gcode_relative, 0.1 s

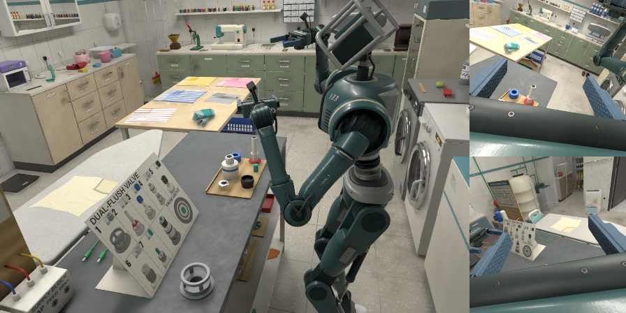R 338 -268 572, 83 55 -7, 55 -84 3, 110. L 387 76 431, 23 -97 -7, -97 -23 7, 110. Base. Camera 202 1228 817, 21 -86 -46, -98 -21 -6

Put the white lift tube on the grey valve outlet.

M100 (base) -1.2 -10.7 -0.8
